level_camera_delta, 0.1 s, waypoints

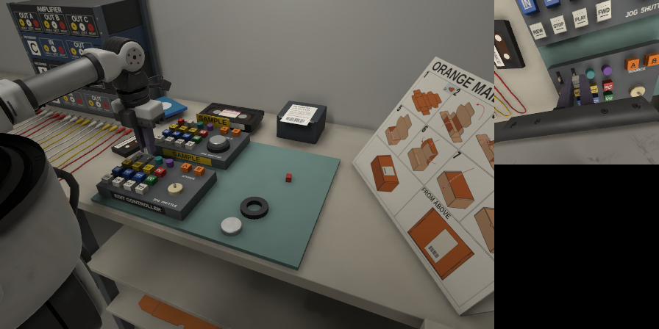R -259 407 674, 0 100 0, 90 0 -43, 12. Base. Camera 470, -2 57 82, 100 4 0

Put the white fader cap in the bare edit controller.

R495502501500499500488 B499500500
